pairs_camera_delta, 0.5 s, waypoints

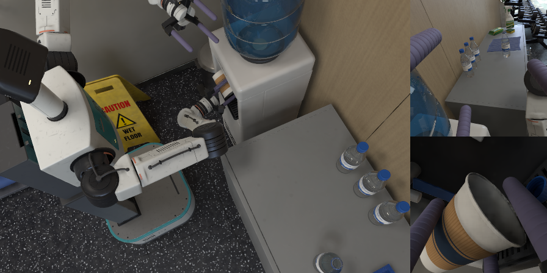R 113 -231 1527, 76 -63 17, 64 76 -6, 82. L 5 -307 1011, 65 71 -28, -76 64 -14, 116. Camera 2083, -12 -36 -93

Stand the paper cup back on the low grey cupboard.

R: position x=-72 y=+40 z=-42 rotation rx=-10.7 ry=+7.9 rz=-0.1 grip=-1 | L: position x=+0 y=+0 z=+0 rotation rx=+0.1 ry=+0.0 rz=+0.0
